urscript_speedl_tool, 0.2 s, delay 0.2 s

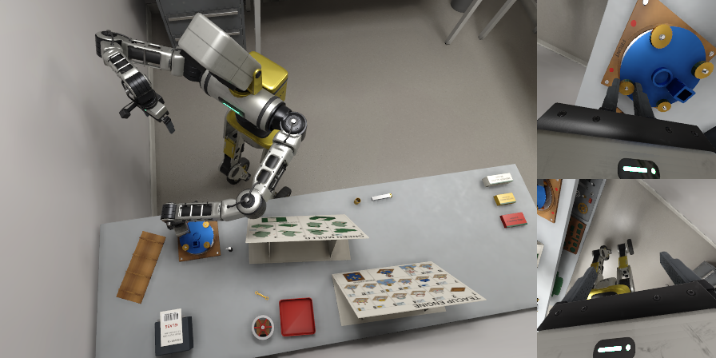R -383 999 613, 0 100 0, -80 0 60, 110. L -320 1263 283, 0 100 0, 41 0 -91, 24. Base. Camera 1329, 1 93 36, 100 -2 0

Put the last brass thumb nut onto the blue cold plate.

speedl(in_tool([0.000, 0.000, 0.000, 0.00, 0.00, 0.00]), a=5) # right
rq_move(0) # right
speedl(in_tool([0.000, 0.000, 0.000, -0.03, 0.00, 0.02]), a=5) # left
rq_move(218) # left
set_base([0.000, 0.000, 0.00])
